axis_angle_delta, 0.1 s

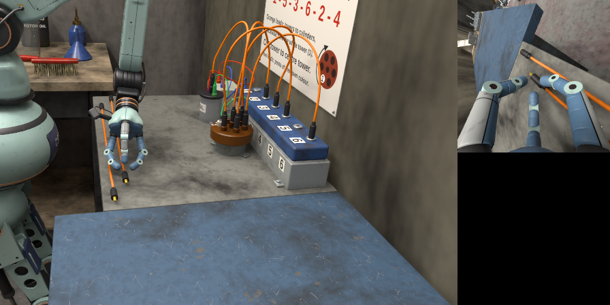R 278 -197 37, -11 -81 -57, 9 57 -82, 25, tips 0 -20 147, 18 10 147, -18 10 147. Base. Camera 192 -1217 552, 30 86 -42, 95 -29 8

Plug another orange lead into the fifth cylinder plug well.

position: 0.0 -0.3 -0.2; rotation: 0.97 -0.13 -0.22 0.1; thumb: 0.0 0.0 0.0; index: 0.0 0.0 0.1; middle: 0.0 0.0 0.0
